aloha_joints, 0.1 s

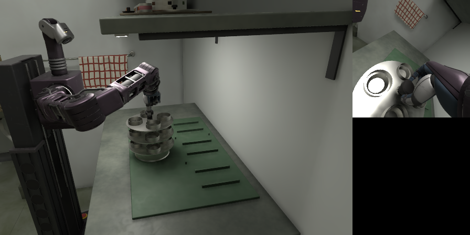R joints 104 53 -87 110 123 -69 -32, 417 -94 1061, 0 0 -100, 2 100 0, 24, tips 12 13 105, 13 61 105, 6 37 59, -8 34 53, -18 34 47. Torso joints 622. Base. Camera 499 -1017 1424, 3 92 -39, 100 -4 -3
[1.822, 0.930, -1.522, 1.926, 2.139, -1.197, -0.567, 0.29, 0.012, 0.013, 0.105, 0.013, 0.061, 0.105, 0.006, 0.037, 0.059, -0.008, 0.034, 0.053, -0.018, 0.034, 0.047, 0.622, 0.000, 0.000, 0.000]

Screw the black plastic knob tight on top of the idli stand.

[1.822, 0.930, -1.522, 1.926, 2.139, -1.197, -0.566, 0.25, -0.002, 0.017, 0.105, 0.026, 0.057, 0.105, 0.006, 0.037, 0.058, -0.008, 0.034, 0.053, -0.018, 0.034, 0.046, 0.622, 0.000, 0.000, 0.000]
